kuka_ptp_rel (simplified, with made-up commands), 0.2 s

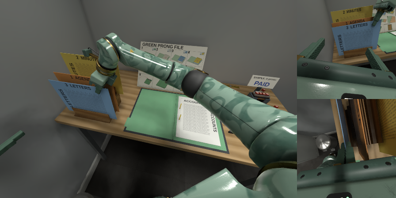R joints 80 13 -62 82 -141 96 -24, 573 30 213, 24 43 -87, 83 -56 -4, 2. L joints -6 51 15 116 -75 40 -89, 488 321 233, 75 -65 -7, -63 -69 -35, 110. Torso joints 330. Base. Head -22 46. Camera 145 -29 546, 65 -26 -72, -37 -93 0

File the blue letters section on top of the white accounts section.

R: PTP_REL {A1 1.73, A2 2.62, A3 2.00, A4 3.91, A5 1.51, A6 1.31, A7 1.08}
R: GRIP(0.0)
L: PTP_REL {A1 0.17, A2 0.03, A3 -0.18, A4 -0.11, A5 -0.03, A6 -0.02, A7 0.02}
